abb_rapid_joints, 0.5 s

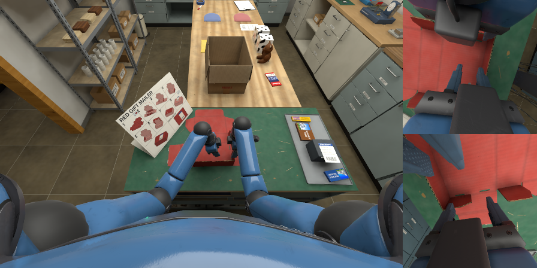R joints -6 10 96 0 -107 -85, 482 -176 76, -3 -1 -100, 100 1 -3, 75. L joints -30 13 92 17 -94 -55, 460 -81 98, 2 -35 -94, -100 -4 -1, 36. Torso joints 838. Base. Head 0 58. Camera 95 1 849, 53 0 -85, 0 -100 0
T_ROB_R: MoveAbsJ [-5.6,9.5,95.7,-0.1,-107.0,-85.1], vmax, fine, tool0;
T_ROB_R: g_MoveTo 75.1;
T_ROB_L: MoveAbsJ [-30.3,13.5,91.9,16.7,-93.6,-54.9], vmax, fine, tool0;
T_ROB_L: g_MoveTo 35.7;
Set_torso [837.8];
Set_base [0.0,0.0,0.0];
Set_head [0.0,58.0];

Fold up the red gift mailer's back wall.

T_ROB_R: MoveAbsJ [-5.5,8.4,95.1,-0.1,-103.5,-85.0], vmax, fine, tool0;
T_ROB_R: g_MoveTo 74.6;
T_ROB_L: MoveAbsJ [-35.5,8.3,91.8,15.9,-87.6,-51.8], vmax, fine, tool0;
T_ROB_L: g_MoveTo 27.7;
Set_base [0.2,-0.1,0.0];
